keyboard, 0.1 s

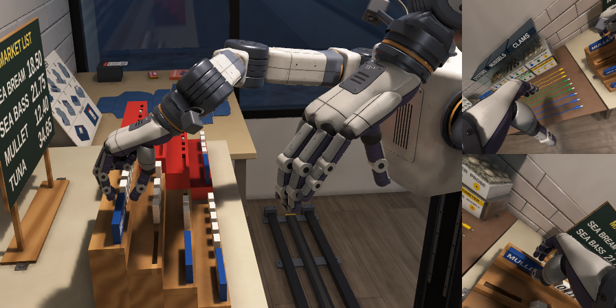R -182 401 789, -20 98 -1, -98 -20 -10, 22, tips 15 28 125, 24 65 125, 6 66 126, -10 40 66, -21 39 60. L 111 255 518, 0 100 0, 95 0 31, 96, tips 15 12 123, 21 -106 124, 4 -106 125, -13 -107 122, -28 -104 102. Camera 620, 0 39 92, 100 1 0

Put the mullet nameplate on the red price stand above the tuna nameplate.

R> f9 s2
